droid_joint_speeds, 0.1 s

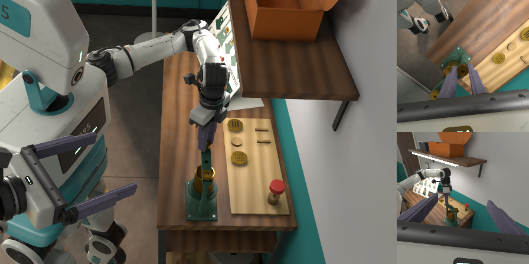R joints 72 55 4 122 -64 86 19, 329 -170 535, 46 85 -27, 87 -49 -7, 128. L joints 100 52 -79 113 -76 105 -130, 399 221 223, -1 0 -100, 23 97 0, 27. Torso joints 394. Base. Camera 624 -578 1154, -21 65 -73, 93 37 7

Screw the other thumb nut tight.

[0.01, 0.00, 0.00, 0.00, 0.00, 0.00, 0.01, 0.00, -0.14, 0.03, 0.18, 0.08, -0.08, 0.05, -1.70, 1.00, 0.000, 0.000, 0.000, 0.00]
